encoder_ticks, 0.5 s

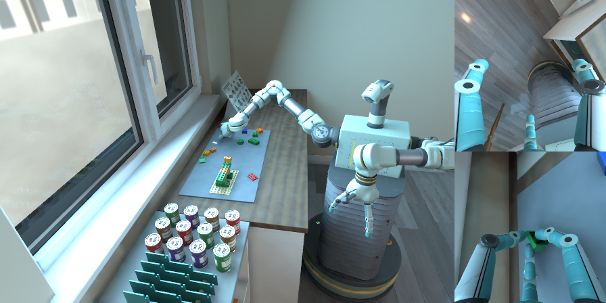R joints 47 131 -82 105 -150 92 91, -27 -816 43, -48 -65 -59, 34 48 -81, 19, tips 0 -16 145, 16 9 146, -16 8 146. L joints 118 6 -99 72 -100 115 -63, 510 -15 130, 0 0 -100, 0 -100 0, 142, tips 0 82 147, 71 -41 147, -71 -41 147. Torso joints 122. Base. Camera 1325 -52 841, -75 -41 -51, -44 89 -7
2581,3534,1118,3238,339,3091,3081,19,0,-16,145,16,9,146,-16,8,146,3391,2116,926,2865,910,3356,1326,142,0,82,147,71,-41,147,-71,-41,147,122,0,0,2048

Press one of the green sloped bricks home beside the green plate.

2587,3538,1106,3257,338,3110,3114,4,0,-15,144,5,6,141,-3,6,140,3391,2116,926,2865,910,3356,1326,142,0,82,147,71,-41,147,-71,-41,147,122,0,0,2048
